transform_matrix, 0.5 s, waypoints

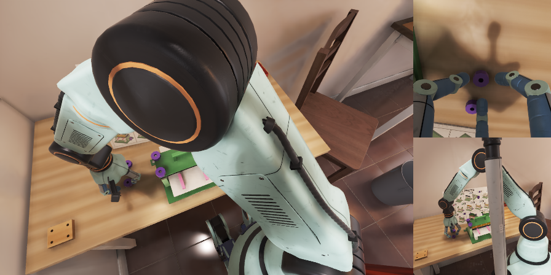R 310 361 45, -1 0 -100, 42 91 0, 43, tips 0 -29 147, 25 15 147, -26 15 146. Base. Head -22 60. Camera 40 185 641, 46 -19 -87, -37 -93 0
matrix: -0.908 0.419 -0.008 0.310 0.419 0.908 0.000 0.361 0.007 -0.003 -1.000 0.045; gripper: 0.043; thumb: 0.000 -0.029 0.147; index: 0.025 0.015 0.147; middle: -0.026 0.015 0.146
base: 0.000 0.000 0.000
head: -0.383 1.048

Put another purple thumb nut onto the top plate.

matrix: -0.909 0.417 -0.003 0.311 0.417 0.909 0.004 0.359 0.005 0.003 -1.000 0.035; gripper: 0.040; thumb: 0.000 -0.026 0.147; index: 0.023 0.013 0.147; middle: -0.023 0.013 0.146
head: -0.382 1.046
